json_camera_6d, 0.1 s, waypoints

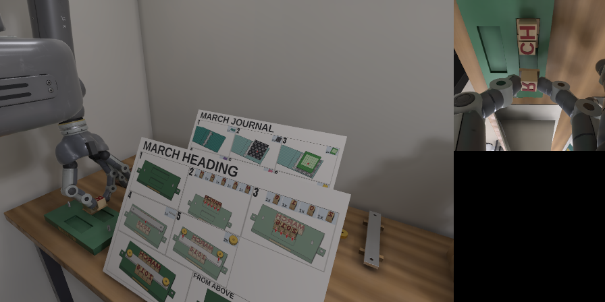R -340 121 651, 19 95 26, 56 -32 76, 17, tips 0 -22 175, 30 95 177, 0 18 178, -30 94 177. Base. Camera 1265, 2 -91 -42
{"arm": {"position": [-0.340, 0.121, 0.651], "rotation": [-0.805, -0.007, 0.594, 0.564, -0.323, 0.760], "gripper": 0.017, "thumb": [0.000, -0.022, 0.175], "index": [0.030, 0.095, 0.177], "middle": [0.000, 0.018, 0.178], "ring": [-0.030, 0.094, 0.177]}, "base": [0.000, 0.000, 0.000]}

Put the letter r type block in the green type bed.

{"arm": {"position": [-0.339, 0.139, 0.655], "rotation": [-0.828, 0.007, 0.561, 0.527, -0.333, 0.782], "gripper": 0.003, "thumb": [0.000, -0.014, 0.173], "index": [0.030, 0.094, 0.177], "middle": [0.000, 0.005, 0.173], "ring": [-0.030, 0.094, 0.176]}, "base": [-0.001, 0.000, 0.000]}
